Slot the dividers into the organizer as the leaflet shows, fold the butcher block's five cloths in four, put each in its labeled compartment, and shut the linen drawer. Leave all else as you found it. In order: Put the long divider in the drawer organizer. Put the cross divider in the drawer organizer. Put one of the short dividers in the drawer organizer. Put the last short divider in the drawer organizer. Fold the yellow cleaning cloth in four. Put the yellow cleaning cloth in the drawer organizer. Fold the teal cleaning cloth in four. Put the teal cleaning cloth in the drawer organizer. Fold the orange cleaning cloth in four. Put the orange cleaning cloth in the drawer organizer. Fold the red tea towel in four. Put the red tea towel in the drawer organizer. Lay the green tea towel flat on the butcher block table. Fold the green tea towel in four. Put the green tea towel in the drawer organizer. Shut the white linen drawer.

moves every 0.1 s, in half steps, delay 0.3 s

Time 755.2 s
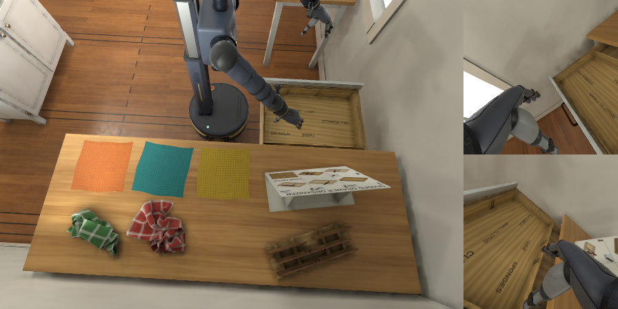C573 R576747372500600500600500495096t515488623i521606624m504606625r487607622l472604602e497642379 L602695462500600500400500505096t515512623i521394624m504394625r487393622l472396602e571664542

hold
R500496500 L500496500
R500488500e500490500 L500488500e500490500
R500478500e501478498 L499478502e500478500
R500468500e503466499 L499468502e502466501
R499460502e500460500 L499460502e500460500
R500450500e495454504 L500450500e498454499
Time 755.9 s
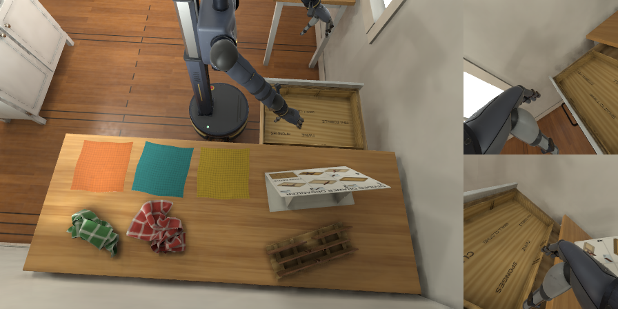C573 R576745372500600500600500495096t515488623i521606624m504606625r487607622l472604602e496641379 L602693462500600500400500505096t515512623i521394624m504394625r487393622l472396602e571663542

R500448500e493454503 L500448500e497454498
R500452500e496456502 L498454499e498456499
R499458502e500458500 L500458500e500460500
R500460500e500458500 L500460500e500460500
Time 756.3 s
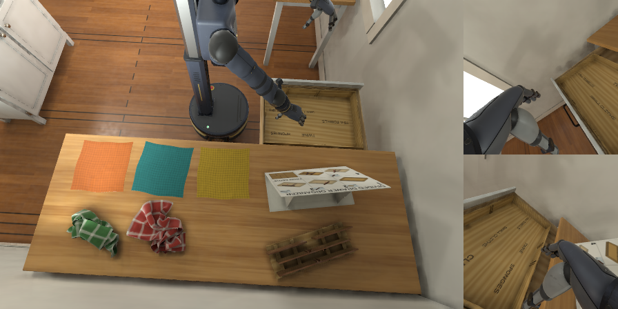C573 R576734372500600500600500495096t515488623i521606624m504606625r487607622l472604602e496630380 L602682462500600500400500505096t515512623i521394624m504394625r487393622l472396602e570653542

R500458500e500458500 L500458500e500458500
R500460500e501458498 L500460500e500458500
R499458502e500458500 L500458500e500458500
R499458502e499458502 L499458502e500458500
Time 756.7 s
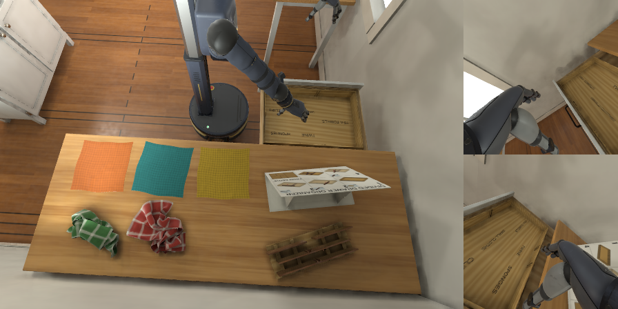C573 R576726372500600500600500495096t515488623i521606624m504606625r487607622l472604602e496623380 L602675462500600500400500505096t515512623i521394624m504394625r487393622l472396602e570646542

R500458500e500460500 L499458502e500460500
R500458500e500460500 L500458500e500460500
R500460500e501460498 L500462500e500460500
R500462500e501460498 L500462500e502460501
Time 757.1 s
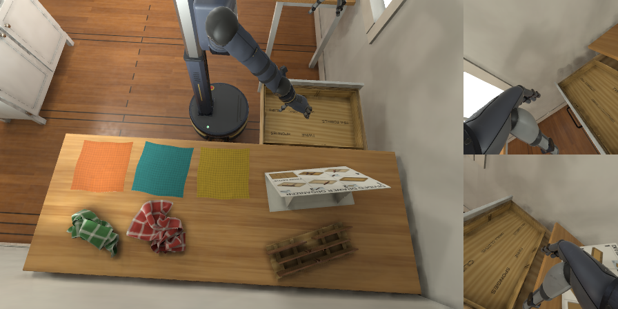C573 R576717373500600500600500495096t515488623i521606624m504606625r487607622l472604602e496614380 L602666462500600500400500505096t515512623i521394624m504394625r487393622l472396602e570637542

R500460500e500458500 L500458500e500458500
R500458500e500458500 L500458500e500458500
R500456500e500458500 L499458502e500458500
R499458502e500458500 L499458502e502460501
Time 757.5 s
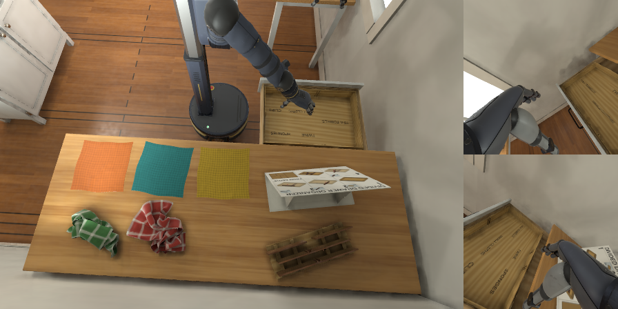C573 R576709372500600500600500495096t515488623i521606624m504606625r487607622l472604602e496606380 L602657462500600500400500505096t515512623i521394624m504394625r487393622l472396602e570628542

R499458502e500458500 L500458500e500458500
R500464500e502460497 L500462500e502460501
R500472500e509464494 L500472500e503462502
R500482500e507476497 L500482500e503476502
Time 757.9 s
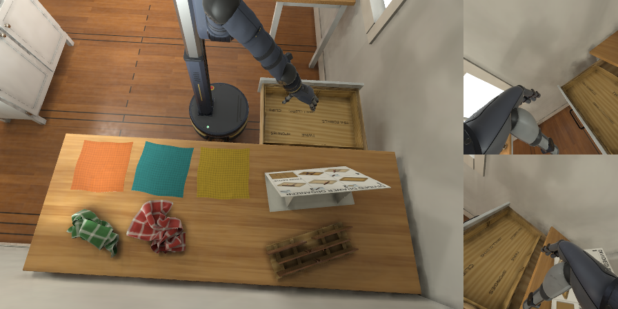C573 R576699373500600500600500495096t515488623i521606624m504606625r487607622l472604602e496597380 L602648462500600500400500505096t515512623i521394624m504394625r487393622l472396602e570619542

hold
hold
hold
hold
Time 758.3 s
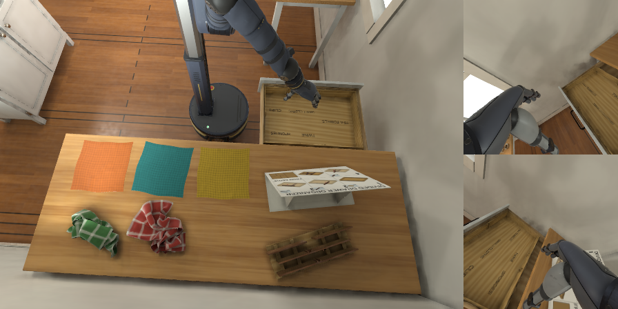C573 R576694372500600500600500495096t515488623i521606624m504606625r487607622l472604602e497589379 L602643462500600500400500505096t515512623i521394624m504394625r487393622l472396602e571612542

hold
B500500499
B500500495
B500500486
B500500476
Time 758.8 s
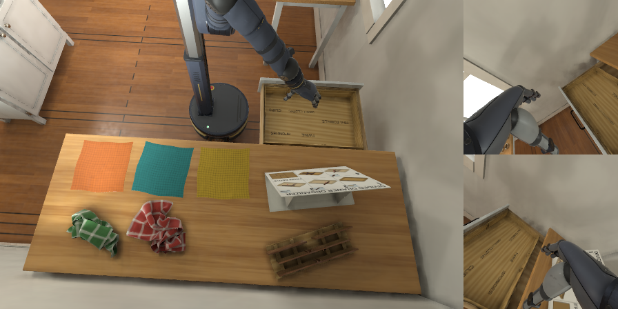C573 R576694372500600500600500495096t515488623i521606624m504606625r487607622l472604602e497589379 L602643462500600500400500505096t515512623i521394624m504394625r487393622l472396602e571612542

R497500498 B500500466
B500500457
R497500498 L498500496 B500500449
B500500442
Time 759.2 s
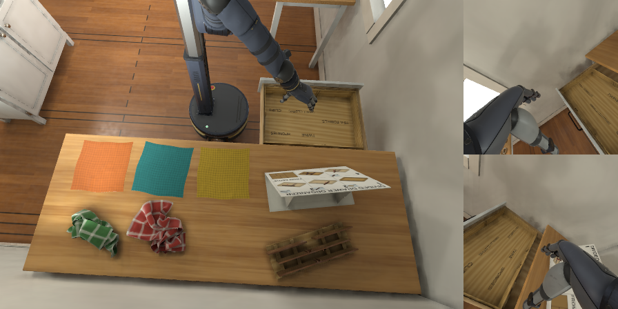C573 R570694368500600500599500490096t515488623i521606624m504606625r487607622l472604602e493589379 L601643456500600500401500510096t515512623i521394624m504394625r487393622l472396602e573612539

B500500436
R498498499 B500500430
B500500425
B500500422
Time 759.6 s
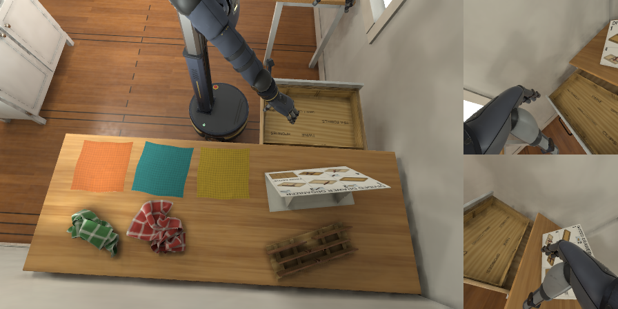C573 R550694355500600500597500474096t515488623i521606624m504606625r487607622l472604602e476589378 L594643437500600500403500526096t515512623i521394624m504394625r487393622l472396602e579612524

R497500501 B500500419
L497498501 B500500417
B500500417
B500500418
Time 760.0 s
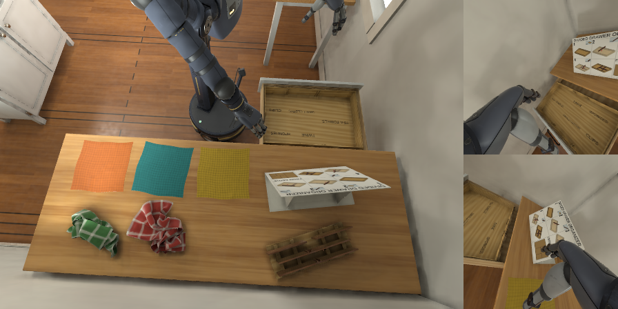C573 R517694342500600500588500453096t515488623i521606624m504606625r487607622l472604602e452589381 L579643412500600500411500547096t515512623i521394624m504394625r487393622l472396602e584612502

B500500420
B500500423
B500500428
L502500501 B500500433
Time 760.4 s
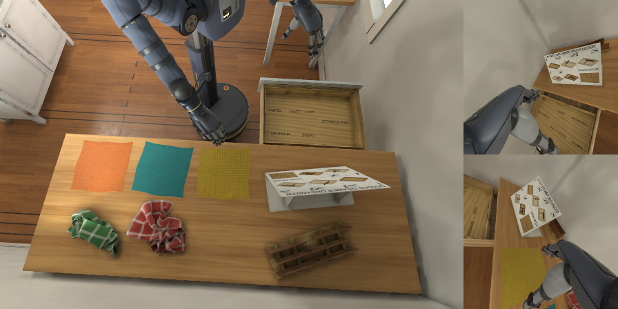C573 R480694337500600500574500433096t515488623i521606624m504606625r487607622l472604602e426589391 L557643390500600500426500567096t515512623i521394624m504394625r487393622l472396602e584612476

B500500440
B500500447
B500500454
R504498501 L503500502 B500500462
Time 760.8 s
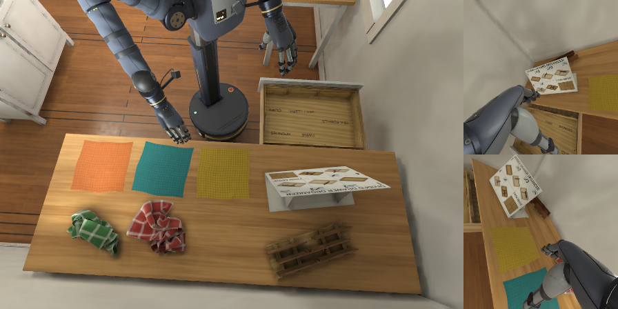C573 R445694341500600500557500418096t515488623i521606624m504606625r487607622l472604602e402589408 L532643374500600500443500582096t515512623i521394624m504394625r487393622l472396602e576612449

B500500472
B500500482
R503500499 L504500501 B500500491
R504500501 B506500498
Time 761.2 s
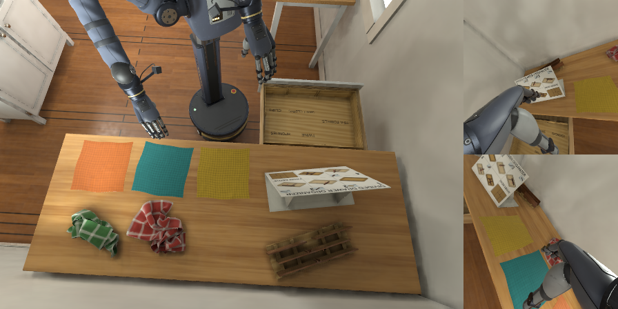C573 R428694346500600500547500412096t515488623i521606624m504606625r487607622l472604602e393589417 L518643369500600500453500588096t515512623i521394624m504394625r487393622l472396602e571612438

B518500500
L505500496 B533500501
R505504489 B546500501
B554500501
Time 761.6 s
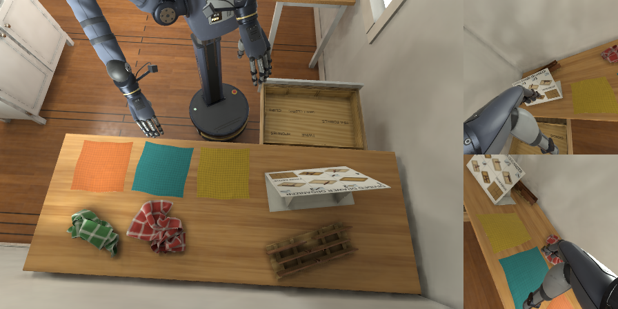C573 R426694346500600500546500411096t515488623i521606624m504606625r487607622l472604602e392589417 L517642368500600500454500589096t515512623i521394624m504394625r487393622l472396602e571612435

B556500500
B552500500
B542500500
B528500500
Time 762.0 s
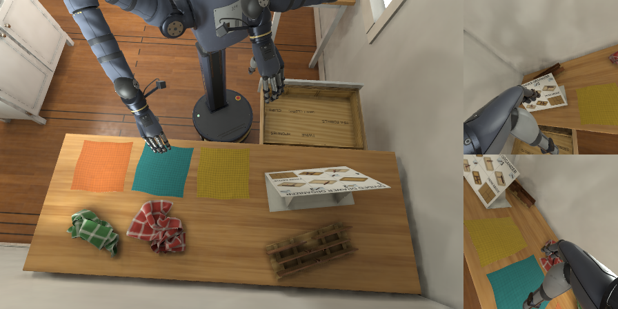C573 R438694324500600500546500411096t515488623i521606624m504606625r487607622l472604602e403589396 L529643346500600500454500589096t515512623i521394624m504394625r487393622l472396602e582612415

B512500500
hold
hold
hold
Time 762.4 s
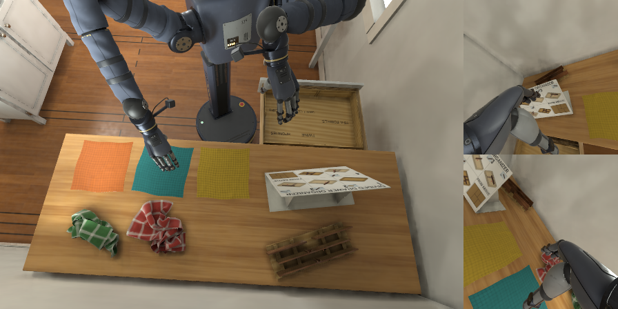C573 R444695312500600501546501411096t515488623i521606624m504606625r487607622l472604602e409589385 L535643334500600501454499589096t515512623i521394624m504394625r487393622l472396602e588612403

hold
hold
hold
hold
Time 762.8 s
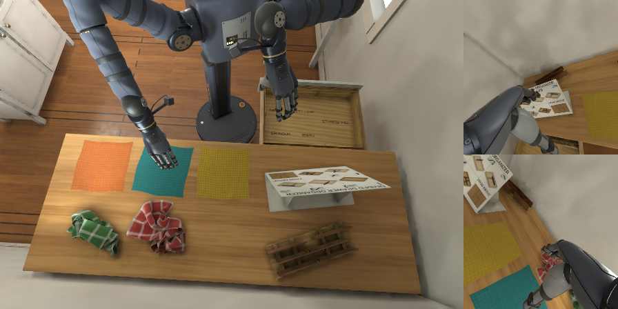C573 R443694314500600500546500411096t515488623i521606624m504606625r487607622l472604602e409589385 L533642336500600500454500589096t515512623i521394624m504394625r487393622l472396602e587612403

hold
hold
hold
R501492498e500490500 L501492498e500490500
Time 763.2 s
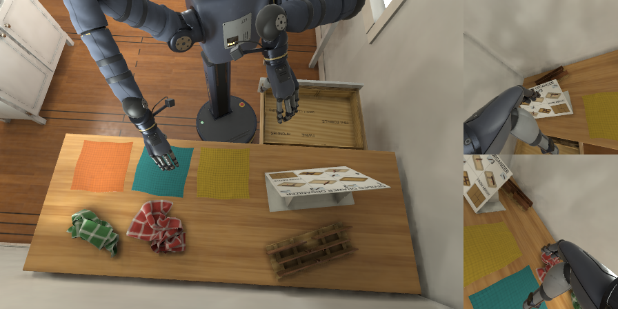C573 R443694313500600500546500411096t515488623i521606624m504606625r487607622l472604602e409589385 L534643335500600500454500589096t515512623i521394624m504394625r487393622l472396602e587612403

R501474498e500474500 L501474498e500474500
R500456500e501460503 L499458502e500460500
R501446503e501454506 L499448504e497454501
R499448504e501454506 L501448503e497454501
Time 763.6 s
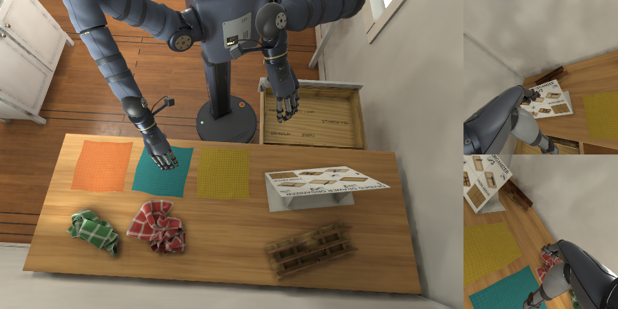C573 R443693313500600500546500411096t515488623i521606624m504606625r487607622l472604602e409588385 L534641335500600500454500589096t515512623i521394624m504394625r487393622l472396602e587611403

R501454503e501456503 L500452500e500456500
R500458500e500458500 L501458498e500458500
R501464498e501460496 L501464498e501460498
R500476500e499466490 L500476500e504466498
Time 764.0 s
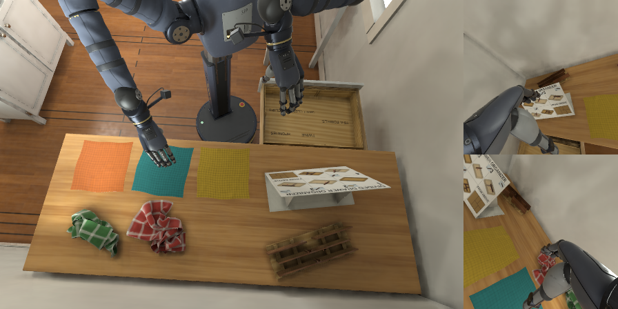C573 R443681314500600500546500411096t515488623i521606624m504606625r487607622l472604602e409577386 L534629336500600500454500589096t515512623i521394624m504394625r487393622l472396602e587600404

R500490500
hold
hold
hold
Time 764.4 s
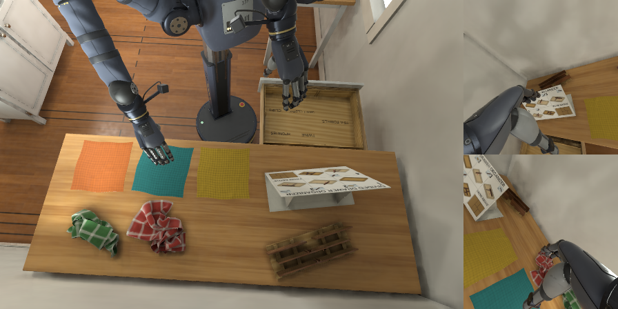C573 R443675313500600500546500411096t515488623i521606624m504606625r487607622l472604602e409571385 L534624336500600500454500589096t515512623i521394624m504394625r487393622l472396602e587593403

hold
B502500499
B508500493
B519500483
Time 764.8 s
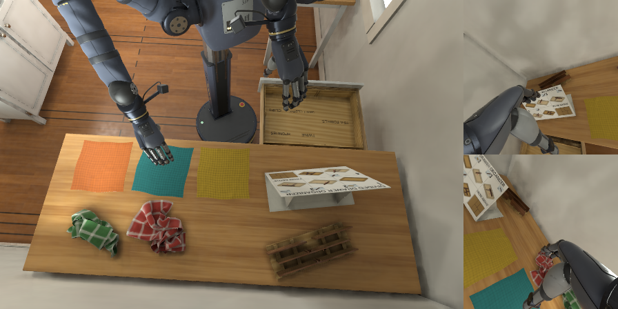C573 R443675313500600500546500411096t515488623i521606624m504606625r487607622l472604602e409570385 L534624335500600500454500589096t515512623i521394624m504394625r487393622l472396602e587593403

B530499471
R501506491 B540499462
R499506490 B549498455
L499502490 B557497449
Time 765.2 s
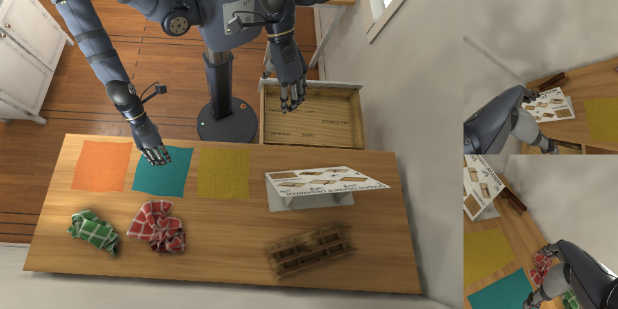C573 R440675311500600499542499409096t515488623i521606624m504606625r487607622l472604602e409570382 L531623329500600499458501591096t515512623i521394624m504394625r487393622l472396602e588593393

B562497443
L496500499 B565497441
R497500501 B566496439
B566496439
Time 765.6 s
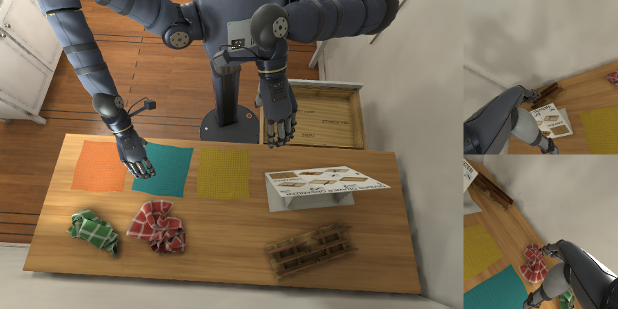C573 R429675300500600500530500404096t515488623i521606624m504606625r487607622l472604602e408570377 L523624306500600500470500595096t515512623i521394624m504394625r487393622l472396602e587593368

B564496443
B559497448
B552497453
B544498460
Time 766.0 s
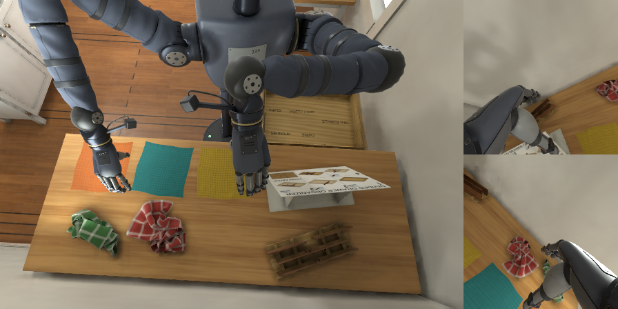C573 R410675287500600500510500400096t515488623i521606624m504606625r487607622l472604602e405570366 L503624274500600500490500600096t515512623i521394624m504394625r487393622l472396602e578593317

R501496506 L502496508 B535499469
B525499479
B513499488
R504498505 L506498506 B508499496
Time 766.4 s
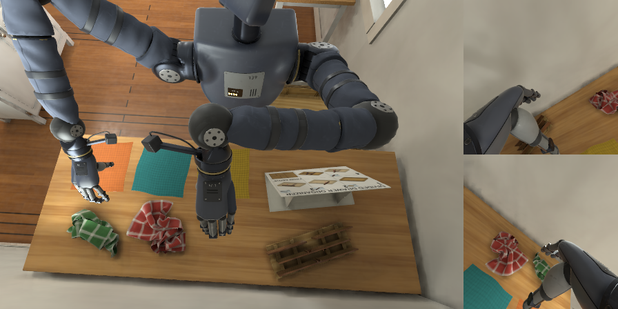C573 R399676281500600500498500400096t515488623i521606624m504606625r487607622l472604602e403570362 L489624257500600500501500600096t515512623i521394624m504394625r487393622l472396602e569593295

L506496509 B516499500
B531499500
R499502490 B541500502
B541500504
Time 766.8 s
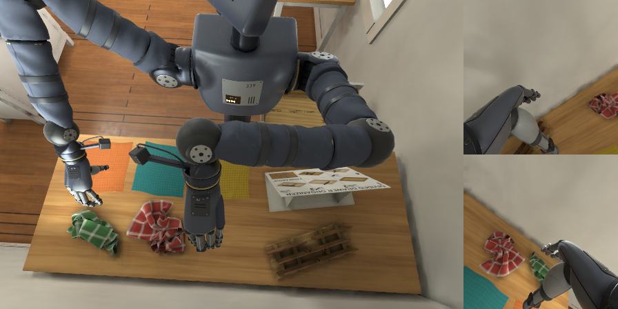C573 R396675278500600500495500400096t515488623i521606624m504606625r487607622l472604602e402570358 L485624252500600500505500600096t515512623i521394624m504394625r487393622l472396602e566593285

R500506483 B532500503
B516500501
hold
hold
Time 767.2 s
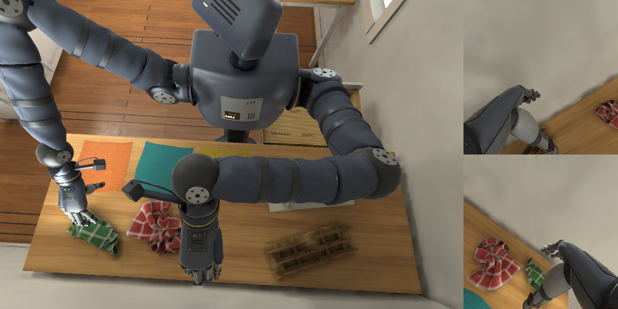C573 R395676261500600500495500400096t515488623i521606624m504606625r487607622l472604602e401570343 L484625234500600501505499600096t515512623i521394624m504394625r487393622l472396602e565593270

hold
hold
hold
hold
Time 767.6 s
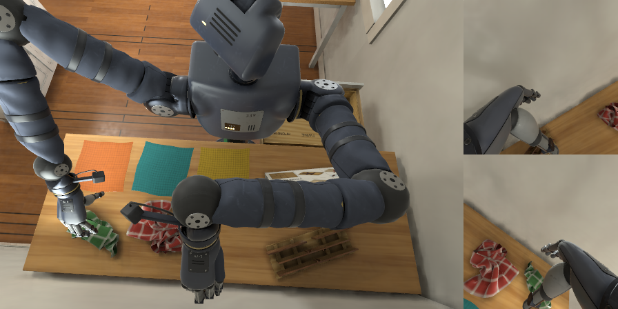C573 R396676258500600500496500400096t515488623i521606624m504606625r487607622l472604602e402570341 L485624232500600501504499600096t515512623i521394624m504394625r487393622l472396602e566592267

hold
hold
hold
R501492520 L513498521t500497501i500503501m500503500r500503500l500502501
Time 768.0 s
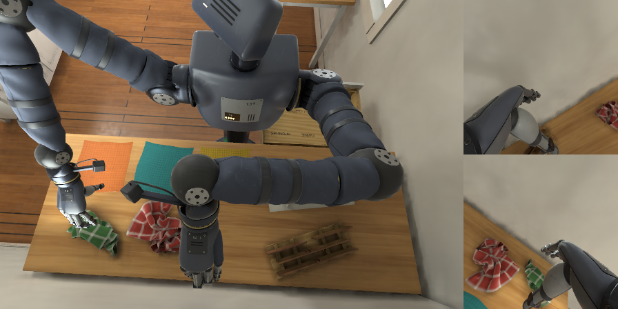C573 R395675261500600500495500400096t515488623i521606624m504606625r487607622l472604602e401570339 L485624235500600500504500600096t515512623i521394624m504394625r487393622l472396602e565593266

L525510512497498501500t500489501i500511501m500512500r500512500l500509504
L538526490500496500500t500488501i500511501m500512500r500512500
L547538474503494499500t500488500i500512500m500512500r500512500
L558546471503494499500t500489500i500511500m500512500r500512500l501507503
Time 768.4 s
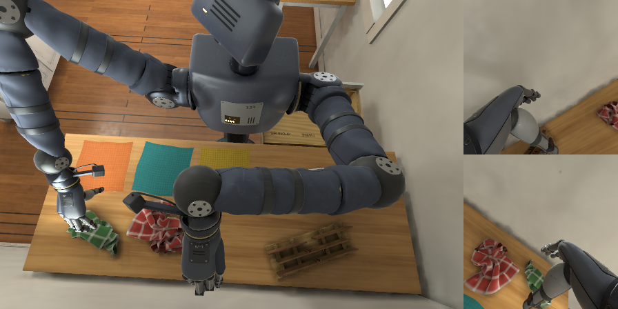C573 R395675261500600500495500400096t515488623i521606624m504606625r487607622l472604602e401570339 L486625234500600500504500600096t515511624i521396625m504395625r488395622l472397603e566594266

L568548481500494500500t500488500i500511500m500512500r500512500l501514503
L574548490498494499500t500487500i500511500m500512500r500512500l500520503
L577550489498492499500t500489500i500511500m500512500r500512500l500515501e570528504
L579554483500492500500t500490500i500510500m500507500r500505500l500504500e572528507
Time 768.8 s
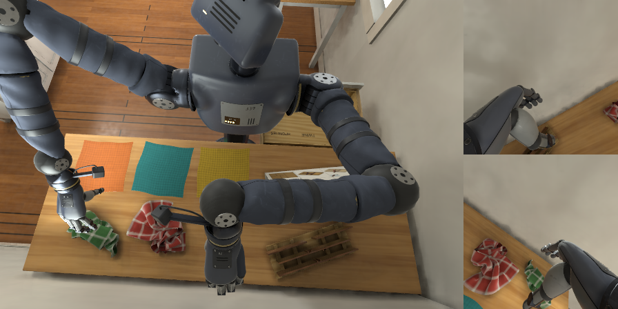C573 R395676259500600500495500400096t515488623i521606624m504606625r487607622l472604602e401570339 L497633229500600501500499600067t515495624i521413626m504412625r488412622l472407607e575598264

L578556478502492501500t500493499i500504499m500502499r500505500l500501500e571534509
R501502496 L577558475500492500500t500501500i500503500m500503500r500503500l500501500e569536512
L578556478500492500500t500498500i500503500m500502500e564534516
L577554482500492500500t501486497i500510498m500505499
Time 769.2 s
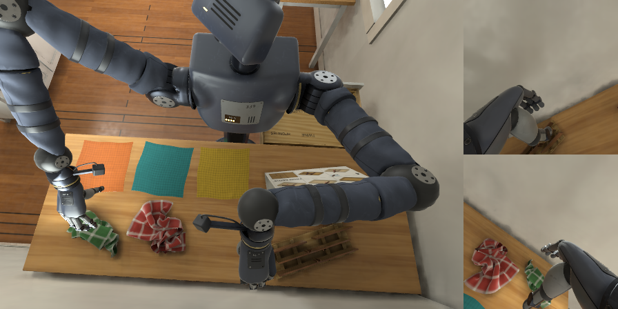C573 R395675260500600500495500400096t515488623i521606624m504606625r487607622l472604602e401570339 L513644227500600500495500600041t515481624i521426626m504425625r488424622l472424609e590604264

L579552483500492500500t500496500i500502500m500501500
L579554483500494500500t500502500i500498500
L578554480500494500500i500495501
L578556478498492499500
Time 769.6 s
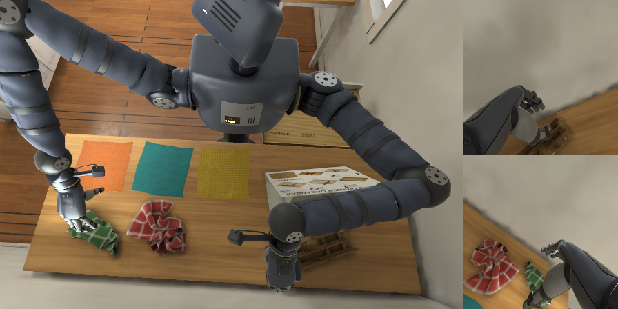C573 R395675260500600500495500400096t515488623i521606624m504606625r487607622l472604602e401571339 L530656222500600500489500599028t516473623i521432624m504428625r488427622l472425609e604612268

L577556479498492499500e548524532
L577556482500492500500
L577552482500492500500
L578554480500492500500
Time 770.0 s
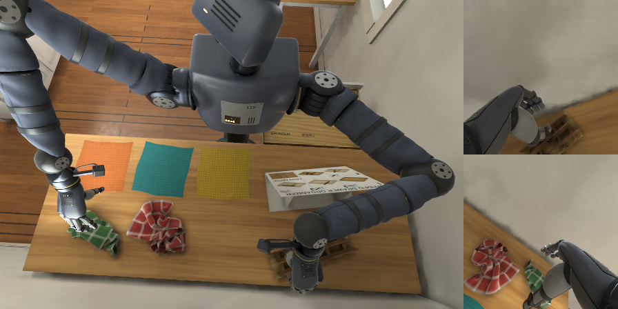C573 R395675260500600500495500400096t515488623i521606624m504606625r487607622l472604602e401571339 L547668217500600499484501599036t515479624i521428625m504427625r488427622l472425609e617620273

L578554480500492500500
L578558480500492500500
L574558480498494499500
L566562484498494499500e520522523
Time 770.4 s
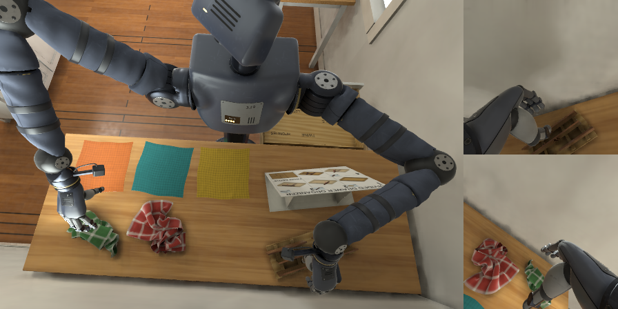C573 R395675260500600500495500400096t515488623i521606624m504606625r487607622l472604602e401571339 L563680213500600500478500598036t515479624i521428625m504427625r488427622l472425609e626626281

L559566487500494500500e515518520
L551574489500496500500e510522514
L544580489e506528509
L536584490498498499500e501530503
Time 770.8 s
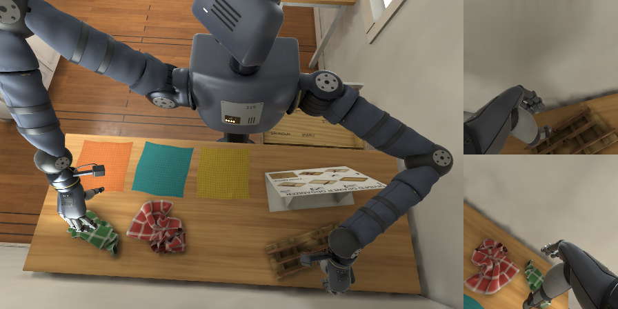C573 R395675260500600500495500400096t515488623i521606624m504606625r487607622l472604602e401570339 L580695209500600500473500596036t515479624i521428625m504427625r488427622l472425609e632633288

L529586493e497528498
L519576496
L514564497
L509550497
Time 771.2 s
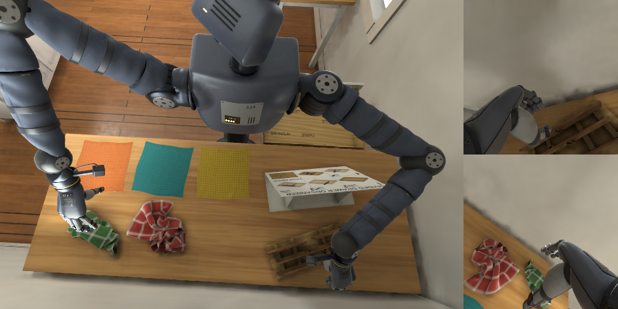C573 R395675260500600500495500400096t515488623i521606624m504606625r487607622l472604602e401570339 L587710207500600500472501596036t515479624i521428625m504427625r488427622l472425609e633637289

L508538498
L506528499
L506520499
L503510499
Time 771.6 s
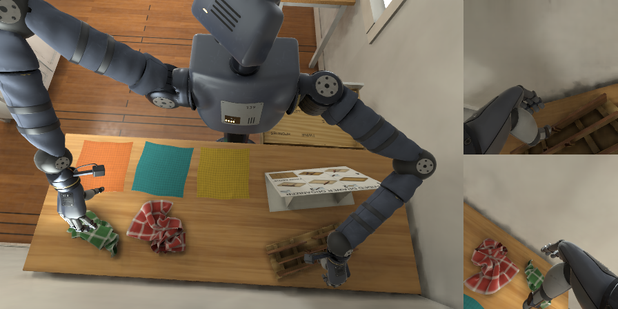C573 R395675260500600500495500400096t515488623i521606624m504606625r487607622l472604602e401570339 L590723206500600499472501596036t515479624i521428625m504427625r488427622l472425609e632643288

hold
hold
L500512500
L500528500502500501500
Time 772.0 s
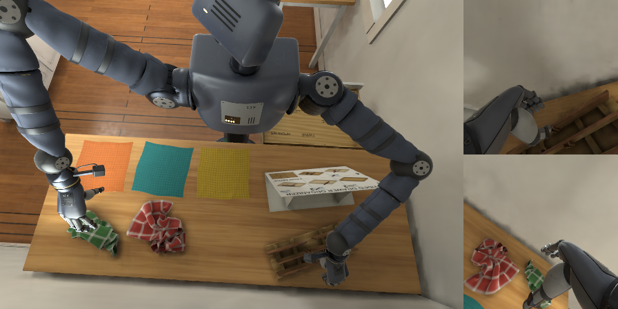C573 R395675260500600500495500400096t515488623i521606624m504606625r487607622l472604602e401570339 L591727206500600499472501596036t515479624i521428625m504427625r488427622l472425609e631645287

L500544500
L499552497
L498558499e481524485
L500558500500498500500
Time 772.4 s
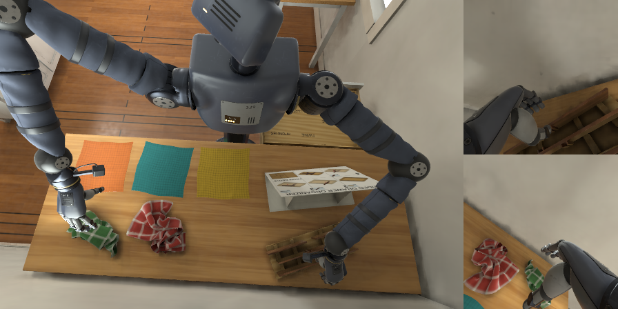C573 R395675260500600500495500400096t515488623i521606624m504606625r487607622l472604602e401570339 L591732206500600500472500596036t515479624i521428625m504427625r488427622l472425609e630647286

L500554500
L500548500
L500536500
L500524500
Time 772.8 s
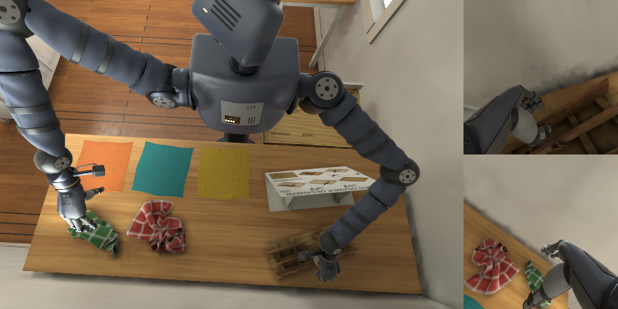C573 R395675260500600500495500400096t515488623i521606624m504606625r487607622l472604602e401570339 L591743206500600500471500596036t515479624i521428625m504427625r488427622l472425609e627651284

L500518500
L500514500
L499510502
hold
